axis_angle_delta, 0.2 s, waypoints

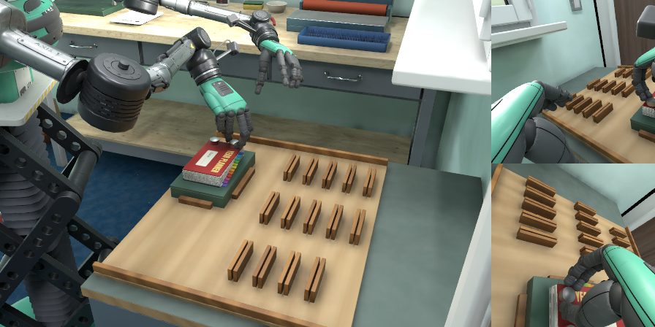R 471 -49 86, 2 -3 -100, 65 -76 4, 20, tips 15 30 124, 23 65 125, 6 66 125, -10 43 56, -22 42 51. L 573 129 137, -14 -61 -78, -55 71 -45, 96, tips 15 12 123, 21 -106 124, 4 -106 125, -13 -107 122, -28 -104 102. Base. Camera 446 -974 580, 5 86 -52, 100 -6 0

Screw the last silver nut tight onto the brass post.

right position: -0.1 -0.1 0.2; rotation: 0.00 0.00 1.00 22.5; gripper: 1.9; thumb: 0.0 0.0 0.0; index: 0.0 -0.1 0.0; middle: 0.0 0.0 0.0; ring: 0.1 -0.1 0.0; little: 0.1 0.0 0.0
left position: 0.0 0.0 0.0
base: 0.0 0.0 0.0
